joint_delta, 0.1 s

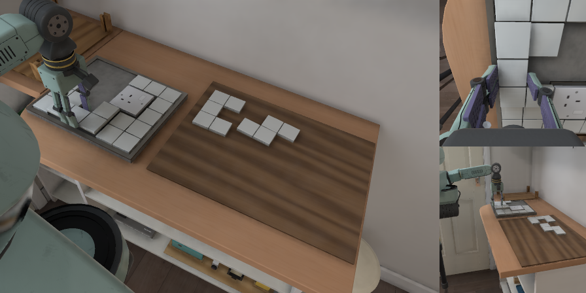R joints -109 103 76 110 73 99 79, 503 351 51, 0 0 -100, 99 11 0, 48. Torso joints 576. Base. Camera 185 -197 644, 57 27 -77, 54 -84 11

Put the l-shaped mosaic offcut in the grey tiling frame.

R499496503503503496498490
